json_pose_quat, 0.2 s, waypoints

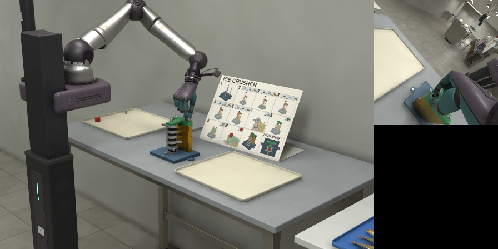R 373 -283 163, 0 -1 -100, -96 -28 0, 1, tips 16 35 124, 16 58 126, 7 45 62, -11 43 56, -22 42 51. Base. Camera -1142 -1862 813, 66 69 -30, 72 -69 0
{"arm": {"position": [0.373, -0.283, 0.163], "rotation": [0.004, 0.799, -0.601, 0.003], "gripper": 0.001, "thumb": [0.016, 0.035, 0.124], "index": [0.016, 0.058, 0.126], "middle": [0.007, 0.045, 0.062], "ring": [-0.011, 0.043, 0.056], "little": [-0.022, 0.042, 0.051]}, "base": [0.000, 0.000, 0.000]}

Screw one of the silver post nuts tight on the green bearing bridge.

{"arm": {"position": [0.374, -0.283, 0.162], "rotation": [0.000, 0.595, -0.804, -0.002], "gripper": 0.000, "thumb": [0.017, 0.043, 0.121], "index": [0.018, 0.047, 0.122], "ring": [-0.011, 0.044, 0.056], "little": [-0.021, 0.041, 0.051]}}
